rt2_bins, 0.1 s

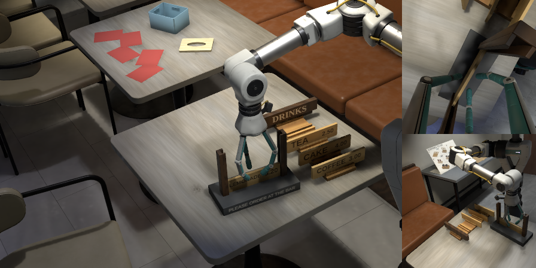R 500 109 830, -2 2 -100, -94 35 3, 39, tips 0 -26 200, 22 13 199, -23 14 200. Camera -511 1035 2005, 64 -48 -60, -65 -75 -9

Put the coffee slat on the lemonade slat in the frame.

0 127 126 145 128 128 128 197 128 128 128 128 128 128 128 128 128
